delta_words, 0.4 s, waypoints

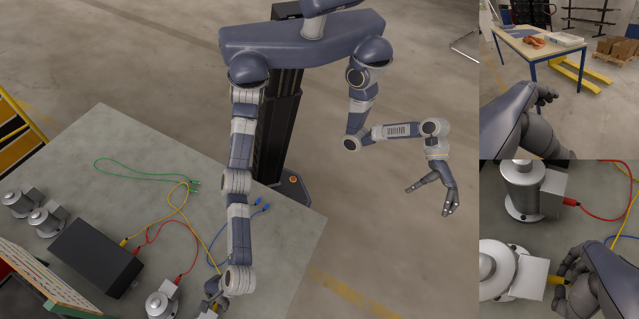R -60 982 115, 8 87 -48, -66 41 63, 3, tips 13 34 106, 19 58 108, 7 45 62, -10 44 56, -22 42 51. L 609 801 395, -41 77 -49, -63 14 76, 96, tips 15 12 123, 21 -106 124, 4 -106 125, -13 -107 122, -28 -104 102. Base. Camera 1838, 1 82 57, 100 -1 0

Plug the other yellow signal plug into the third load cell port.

R up 15 away 10 open 13t502492500i499510499m500499506r500497504l501498502 L right 0
